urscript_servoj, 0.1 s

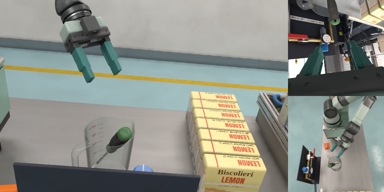R joints -96 59 -84 140 39 16 40, 369 -2 288, 50 -59 -63, 77 64 0, 60. Camera 436 -621 617, 4 85 -53, 100 1 9
servoj([-1.6681, 1.0287, -1.4716, 2.4465, 0.6834, 0.2738, 0.6909])
rq_move(93)

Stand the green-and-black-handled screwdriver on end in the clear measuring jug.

halt
